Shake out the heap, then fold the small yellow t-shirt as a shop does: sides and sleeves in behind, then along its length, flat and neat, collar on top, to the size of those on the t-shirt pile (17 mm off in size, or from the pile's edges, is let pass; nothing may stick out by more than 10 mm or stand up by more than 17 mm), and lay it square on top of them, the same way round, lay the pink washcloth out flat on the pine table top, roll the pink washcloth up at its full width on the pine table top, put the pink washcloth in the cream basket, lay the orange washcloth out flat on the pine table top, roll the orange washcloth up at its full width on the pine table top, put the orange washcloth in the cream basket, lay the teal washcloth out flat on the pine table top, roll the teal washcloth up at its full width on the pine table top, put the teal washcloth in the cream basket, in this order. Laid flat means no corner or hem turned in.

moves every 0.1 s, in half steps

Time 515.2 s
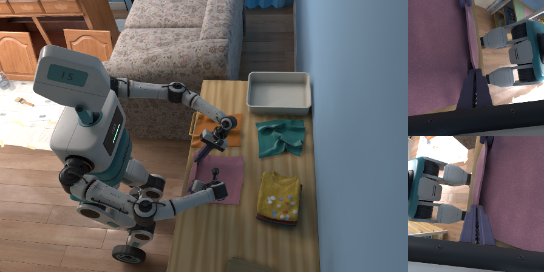C553 R442870452445572544576564490003e412804395 L448871491435571473425435510003e430811552

R502500499500500500500
hold
hold
hold
R498502501 L498500501 B501500500
R496502501 L496500501 B502500500
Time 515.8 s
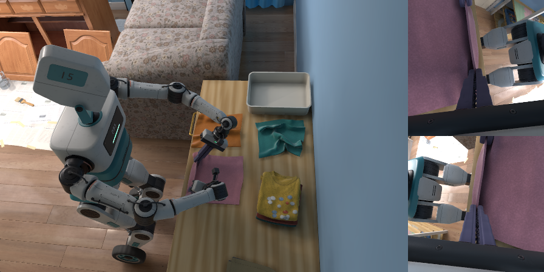C553 R442870452446572544576564490003e412804395 L448871491435571473425435510003e430811552

R493500500 L493500500 B504500500
R488500501 L488500501 B506500500
R487500502 L487500502 B508500500
R482500503 L482500503 B509500500
R480500502 L478500503 B510500500
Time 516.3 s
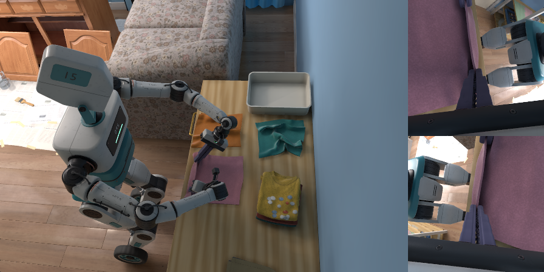C553 R442870452446572543576564489003e414804391 L448871491435571473425435510003e433812556

R475500503 L475500503 B512500500
R472500503 L474500501 B514500500
R472500503 L472500503 B515500500
R471500504e492494481 L471500504 B515500499
R469500505 L471500504 B515500499
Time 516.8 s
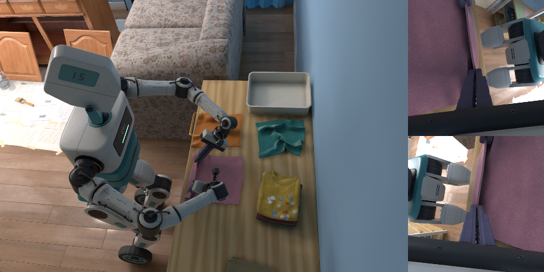C553 R442871452446572543576564489003e418803384 L448871491435571473424435510003e438814562

R470498502 L469500505 B515500500
R470500502 L468500503 B516500500
R471500504 L471500504 B516500500
R471500504 L471500504e493496522 B515500500
R471500504 L471500504 B514500500
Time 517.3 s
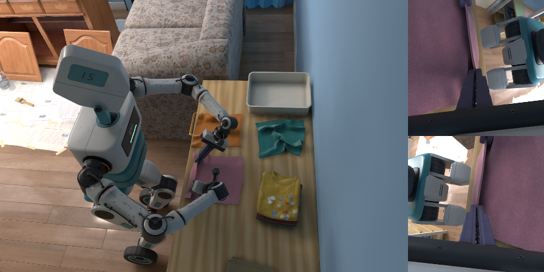C553 R443871452446572544576564489003e423802377 L448871491435571473425435510003e444815567

R473500504 L473498504 B514500500
R475500503 L478500503 B513500500
R480500502 L480500502 B511500500
R482500503 L481500504 B509500500
R484500502 L484500502 B507500500
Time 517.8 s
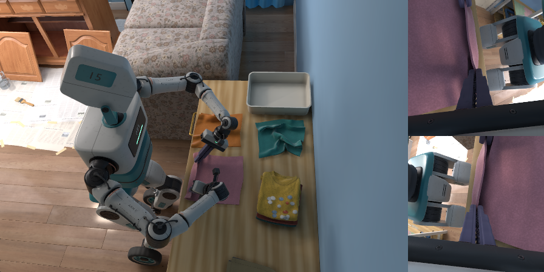C553 R443870452446572544576564489003e427803373 L448871491435571473425435510003e449815571

R488500501 L488500501 B506500500
R493500500 L493500500 B504500500
R496500501
L498500501
hold
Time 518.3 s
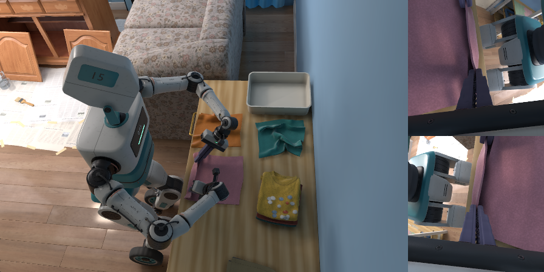C553 R443871452446572544576564489003e428803372 L448871491435571473425435510003e450815571

hold
hold
R503500500501500502500 L503500500
R504498499501500504500 L504498499501500504500
R509498499502500506500 L509498499500498507500
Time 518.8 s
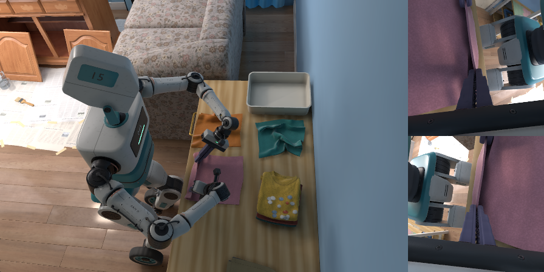C553 R444870452444570544575566490003e428803373 L449871491434570473426433510003e451815571

R512498499501500509500 L510498497499498508500
R510498500503502510500 L512496499499500508500
R510498500503502510500 L512496499500500507500
R509498499 L509498499502498506500
R507498500501500504500 L507500500501498504500
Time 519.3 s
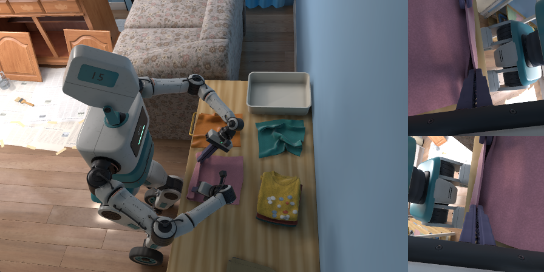C553 R446870452440565546570571490003e430805376 L452870491430565472430429509003e452816567

hold
R502500499
hold
hold
R498498501 L497498500
R496498501 L494496502
